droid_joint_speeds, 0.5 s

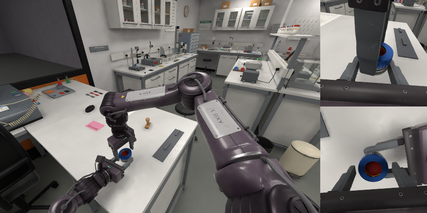R joints 110 30 -119 83 -73 19 129, 556 -193 100, 0 0 -100, -21 98 0, 74. L joints 32 10 -50 81 -28 -9 -150, 556 -192 61, 39 -88 -28, -91 -41 0, 55. Torso joints 769. Base. Camera 127 -59 605, 66 -55 -51, -64 -77 0

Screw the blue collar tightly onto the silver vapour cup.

[0.17, -0.09, -0.29, 0.06, 0.24, 0.15, -1.93, 0.32, 0.00, 0.00, 0.00, 0.00, 0.00, 0.00, 0.00, 0.65, 0.002, 0.000, 0.000, 0.000]
